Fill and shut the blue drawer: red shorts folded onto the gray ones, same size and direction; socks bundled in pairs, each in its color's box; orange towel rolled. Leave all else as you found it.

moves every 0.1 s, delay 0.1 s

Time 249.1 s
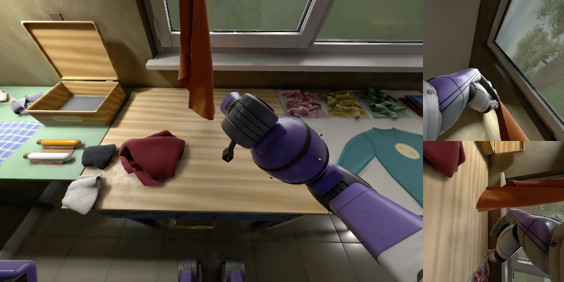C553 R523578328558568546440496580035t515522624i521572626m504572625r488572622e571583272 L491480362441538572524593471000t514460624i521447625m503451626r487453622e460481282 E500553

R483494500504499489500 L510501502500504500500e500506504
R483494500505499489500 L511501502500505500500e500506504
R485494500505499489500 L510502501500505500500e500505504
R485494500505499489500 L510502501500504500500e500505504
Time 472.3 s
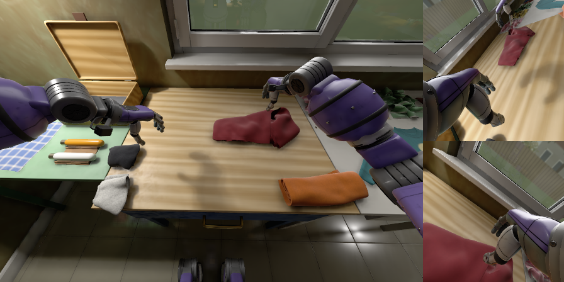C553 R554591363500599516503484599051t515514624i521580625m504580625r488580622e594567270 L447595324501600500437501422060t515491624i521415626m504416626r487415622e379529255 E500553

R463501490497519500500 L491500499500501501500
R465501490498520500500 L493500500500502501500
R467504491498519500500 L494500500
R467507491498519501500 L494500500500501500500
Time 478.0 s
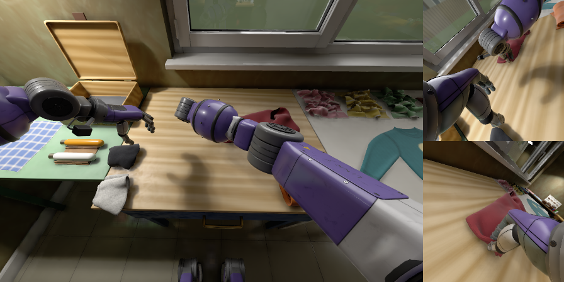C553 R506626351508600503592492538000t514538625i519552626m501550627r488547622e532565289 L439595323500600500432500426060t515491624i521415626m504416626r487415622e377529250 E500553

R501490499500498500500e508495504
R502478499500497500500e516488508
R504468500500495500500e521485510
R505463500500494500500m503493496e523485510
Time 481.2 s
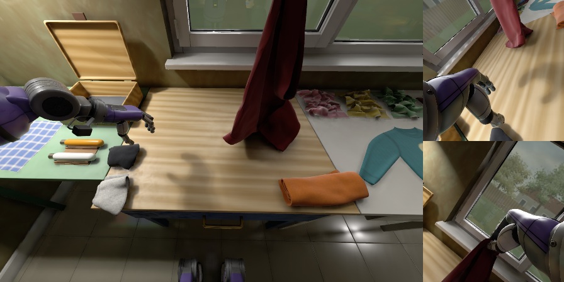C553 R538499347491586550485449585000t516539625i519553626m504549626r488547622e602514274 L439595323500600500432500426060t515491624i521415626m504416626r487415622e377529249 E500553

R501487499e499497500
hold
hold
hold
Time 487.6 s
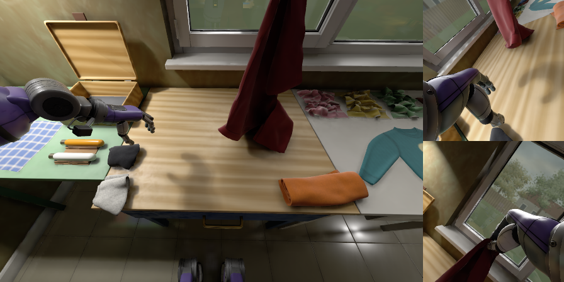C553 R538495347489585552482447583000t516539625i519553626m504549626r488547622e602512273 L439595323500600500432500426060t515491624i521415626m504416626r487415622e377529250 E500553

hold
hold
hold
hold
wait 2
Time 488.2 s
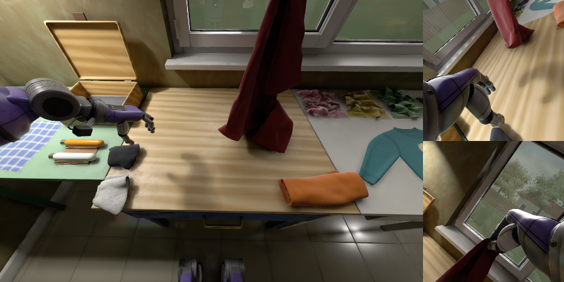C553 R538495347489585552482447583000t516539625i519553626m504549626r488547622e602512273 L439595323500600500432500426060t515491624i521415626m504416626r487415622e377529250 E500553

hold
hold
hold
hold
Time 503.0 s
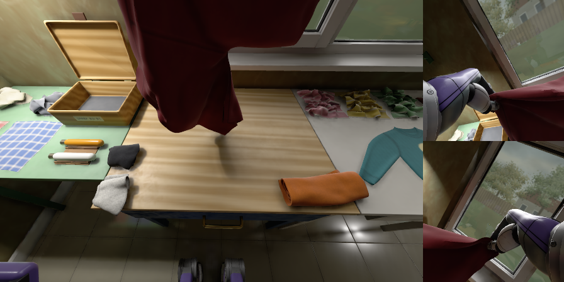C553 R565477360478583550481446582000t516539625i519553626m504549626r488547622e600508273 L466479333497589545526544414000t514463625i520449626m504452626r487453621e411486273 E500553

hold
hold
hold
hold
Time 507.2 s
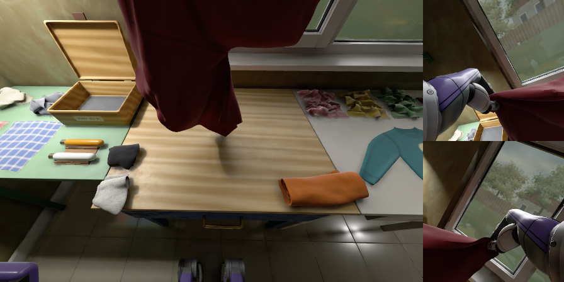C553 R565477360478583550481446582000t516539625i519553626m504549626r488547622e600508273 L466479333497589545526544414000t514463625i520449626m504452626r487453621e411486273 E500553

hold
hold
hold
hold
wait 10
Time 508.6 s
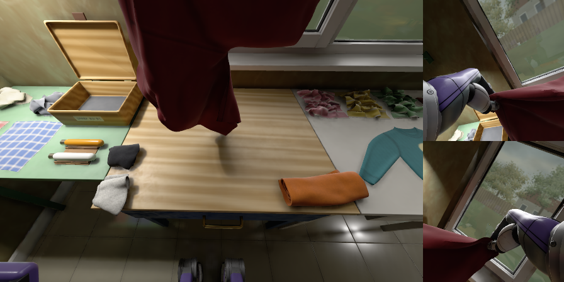C553 R565477360478583550481446582000t516539625i519553626m504549626r488547622e600508273 L466479333497589545526544414000t514463625i520449626m504452626r487453621e411486273 E500553

hold
hold
hold
hold
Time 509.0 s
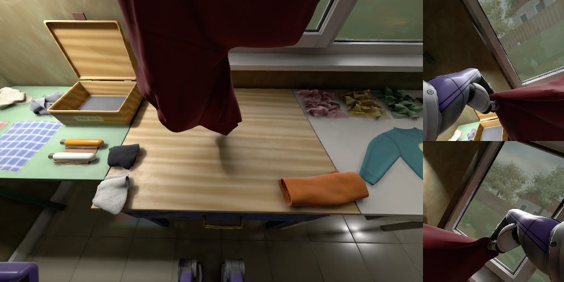C553 R565477360478583550481446582000t516539625i519553626m504549626r488547622e600508273 L466479333497589545526544414000t514463625i520449626m504452626r487453621e411486273 E500553

hold
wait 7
B500496500
B500490500
B500483500
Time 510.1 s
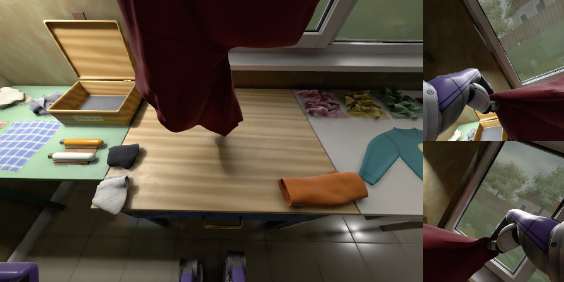C553 R565477360478584550481446582000t516539625i519553626m504549626r488547622e600508273 L466479333497589545526544414000t514463625i520449626m504452626r487453621e411486273 E500553

B500477500
B500473500
B500470500
B500467500
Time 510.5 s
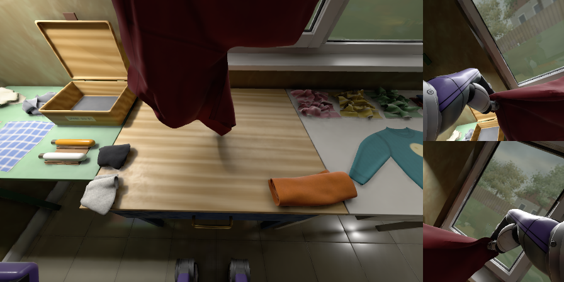C553 R565477360478583550481446582000t516539625i519553626m504549626r488547622e599507273 L466479333497589545526544414000t514463625i520449626m504452626r487453621e410486273 E500553

B500465500
B500465500
B500468500
B500471500
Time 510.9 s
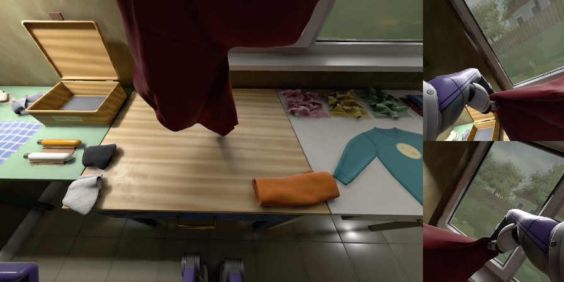C553 R565477360478583550481446582000t516539625i519553626m504549626r488547622e598507273 L466478333497589545526544414000t514463625i520449626m504452626r487453621e409486273 E500553

B500475499
B500480499
B500487500
B500493501
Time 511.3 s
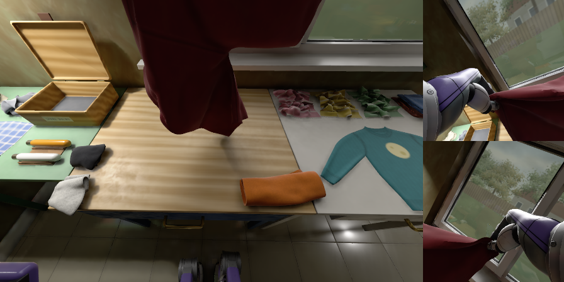C553 R565477360478583550481446582000t516539625i519553626m504549626r488547622e599508273 L466478333497589545526544414000t514463625i520449626m504452626r487453621e410486273 E500553

L497500500500500500500
hold
hold
hold
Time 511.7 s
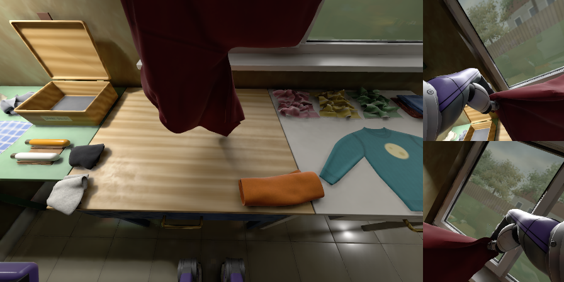C553 R565477360478583550481446582000t516539625i519553626m504549626r488547622e601508273 L466479333497589545526544414000t514463625i520449626m504452626r487453621e412486273 E500553

hold
hold
R494504501500499499500 L494507500500500499500
R488510503500498498500 L489515500500499498500
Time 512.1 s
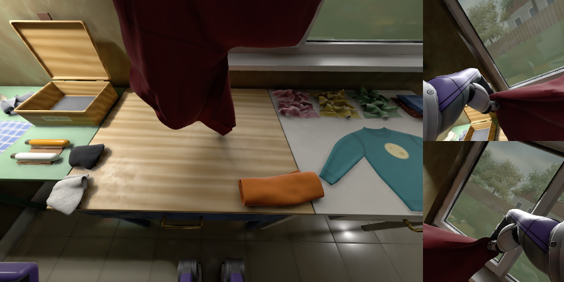C553 R565477360478583550481446582000t516539625i519553626m504549626r488547622e600508273 L466479333497589545526544414000t514463625i520449626m504452626r487453621e411486273 E500553

R483516505500498498500 L484522500499499497500
R480519506500497497500 L482526500499499497500
R479521506500497497500 L481529500499499496500
R480520506500497497500 L481529499499499496500
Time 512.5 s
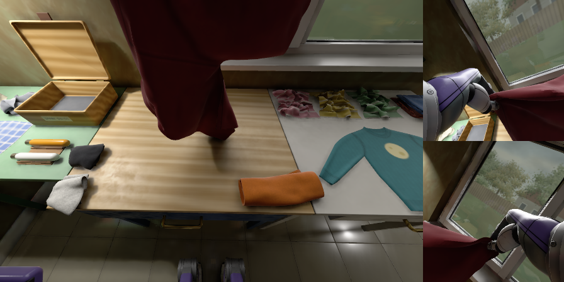C553 R557485363479584550476447581000t516539625i519553626m504549626r488547622e600511275 L459489333500590544529542414000t514463625i520449626m504452626r487453621e404492272 E500553

R480521507500497497500 L482529499498499497500e480517490
R480521507500497498500 L483529500498498497500
R481522506500498498500 L483530500498498497500
R481522507500498498500 L483530500498498497500
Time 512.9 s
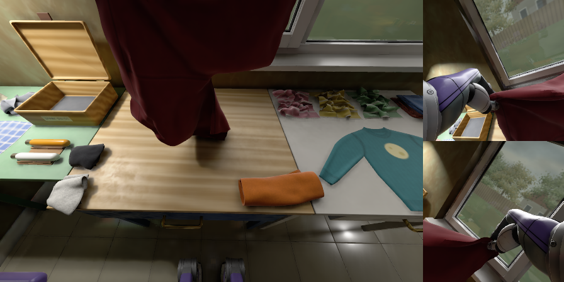C553 R549494366480585549470448580000t516539625i519553626m504549626r488547622e598515277 L451502333504591542533539414000t514463625i520449626m504452626r487453621e395501269 E500553

R481522507501498498500 L484529500499498497500
R481523507501498498500 L484531500499499497500
R482523506500498497500e497507503 L485530500499499498500
R482523506500497497500 L485530500498498498500
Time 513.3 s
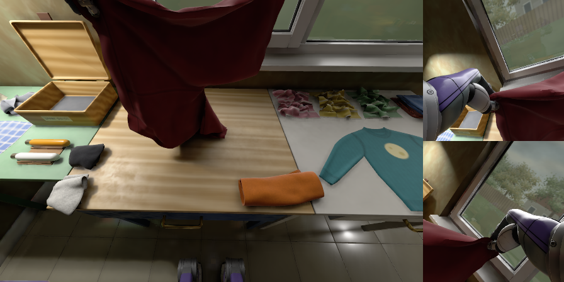C553 R541504369482585549466448579000t516539625i519553626m504549626r488547622e597519280 L444516333506591541536536414000t514463625i520449626m504452626r487453621e388510264 E500553

R481524507500497498500 L485531500498498497500
R482525508500498498500 L485532500499498497500
R483522507500498498500 L486530500499498497500
R483523506500498498500 L487530500499499497500
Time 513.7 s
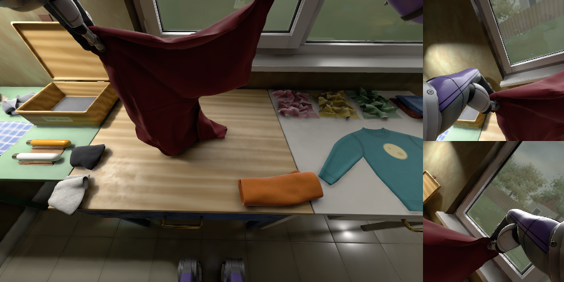C553 R533516372483586548461449577000t516539625i519553626m504549626r488547622e594524283 L438531333509592539540533415000t514463625i520449626m504452626r487453621e382518258 E500553

R487519505501498498500 L490524500499499498500
R491515504 L493518500499499498500
R495507502 L496510500
hold
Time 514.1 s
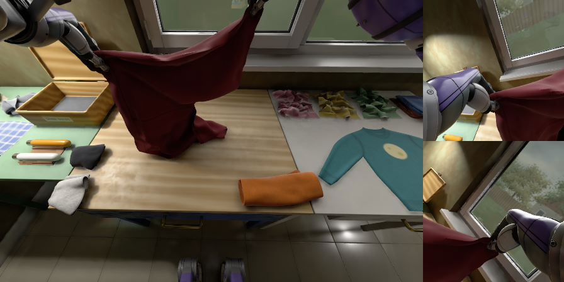C553 R527523374484586548459450576000t516539625i519553626m504549626r488547622e592528285 L434541334511592538543530415000t514463625i520449626m504452626r487453621e379523253 E500553

hold
hold
hold
hold
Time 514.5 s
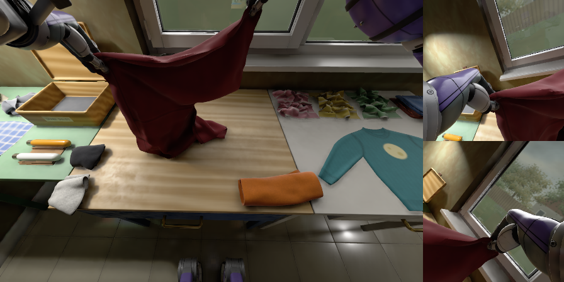C553 R527523374484586548459450576000t516539625i519553626m504549626r488547622e591528285 L434541334511592538543530415000t514463625i520449626m504452626r487453621e379524252 E500553

L500498500
hold
hold
hold
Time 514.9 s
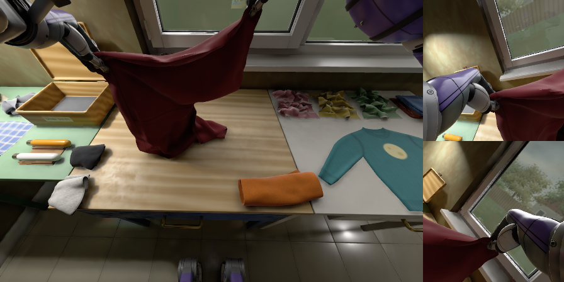C553 R527523374484586548459450576000t516539625i519553626m504549626r488547622e591528285 L434541334511592538543530415000t514463625i520449626m504452626r487453621e379524252 E500553

hold
hold
hold
hold
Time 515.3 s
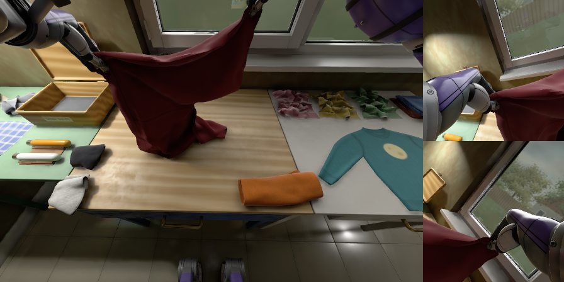C553 R527523374484586548459450576000t516539625i519553626m504549626r488547622e591528285 L434541334511592538543530415000t514463625i520449626m504452626r487453621e379524252 E500553

hold
hold
hold
hold
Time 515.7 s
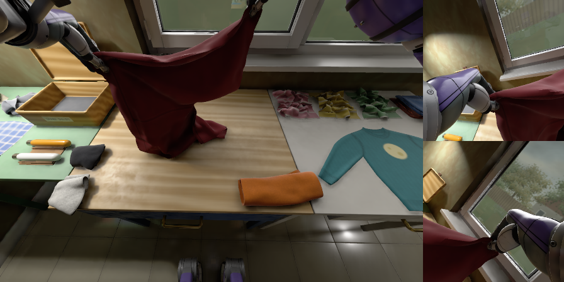C553 R527523374484586548459450576000t516539625i519553626m504549626r488547622e591528285 L434541334511592538543530415000t514463625i520449626m504452626r487453621e379524252 E500553

hold
hold
hold
R502493499 L501491500500500501500
R505486499500501501500 L503480500500501502500
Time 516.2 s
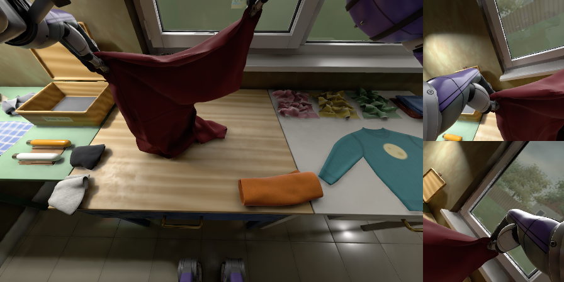C553 R527523374484586548459450576000t516539625i519553626m504549626r488547622e591528285 L434541334511592538543530415000t514463625i520449626m504452626r487453621e379524252 E500553

R507479498500502502500 L504471501501502502500
R508476498499503502500 L505468503501502502500
R508474498500503502500 L505466505501502502500
R508475499500502502500 L505466506501502503500
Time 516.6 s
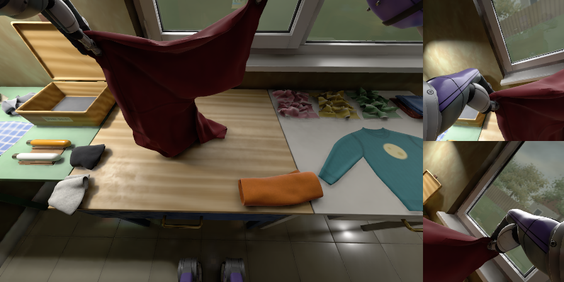C553 R530515374484586548462449577000t516539625i519553626m504549626r488547622e591524285 L436530334509592538540532414000t514463625i520449626m504452626r487453621e381520256 E500553

R509476500500502503500 L504467507501502503500e510484512
R508476500500503502500 L504468508501502503500e510482510
R508476499500503502500 L503468509501502502500
R508477499500502502500 L503469509501502502500
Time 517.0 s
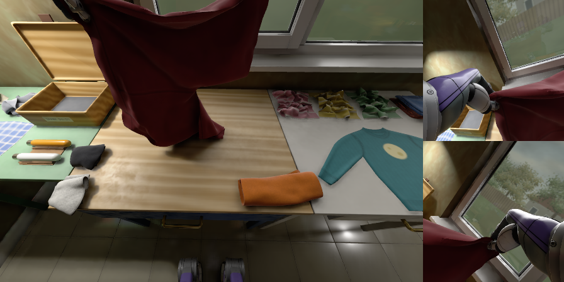C553 R533505374482585549467448579000t516539625i519553626m504549626r488547622e590519285 L437515338506592539536535413000t514463625i520449626m504452626r487453621e385513261 E500553

R508478500500502503500 L503470510501502503500
R508478501500503503500 L503471511501502503500
R508477501501503502500 L503471512502503502500
R508476502501504502500e496485498 L502469513504503502500
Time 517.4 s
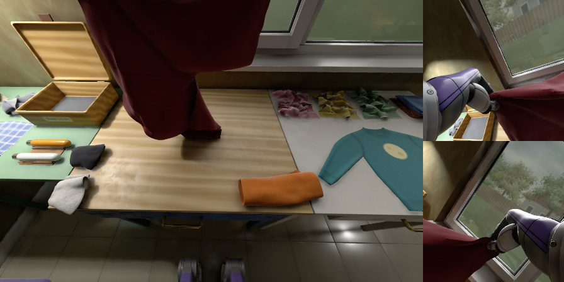C553 R537495374481585549472447580000t516539625i519553626m504549626r488547622e588514285 L439502342504592540531536412000t514463625i520449626m504452626r487453621e390507266 E500553

R507476504502504502500 L502468516505503503500
R508475506502504502500 L502468519505503503500
R508477509502504502500 L502471521504503502500
R507479510502504502500 L501473523504503502500
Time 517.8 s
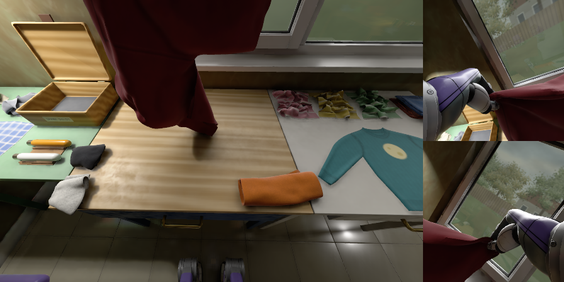C553 R540484376481583552478445580000t516539625i519553626m504549626r488547622e585508285 L440489349503589545526542413000t514463625i520449626m504452626r487453621e396502271 E500553

R506484511502505502500 L500479524505504502500
R506487512502505502500 L500485525506504502500e510494506
R505493512503504501500 L499492526506503502500
R505498512504504501500 L499497526507502502500
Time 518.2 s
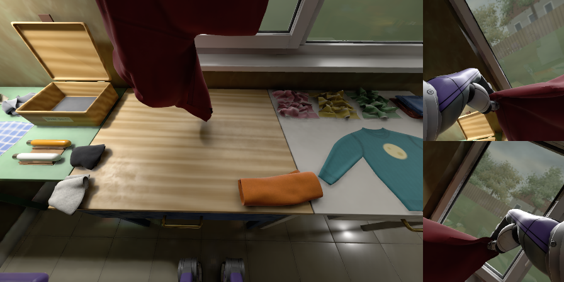C553 R543476381481581555485442580000t516539625i519553626m504549626r488547622e580503286 L440479360503587550519548415000t514463625i520449626m504452626r487453621e402498275 E500553

R504501515505504501500 L499500528508503501500
R503501517505504501500 L499501530508503501500
R502501519505504501500 L498500531508503501500
R503501520505505501500 L498501532508503501500
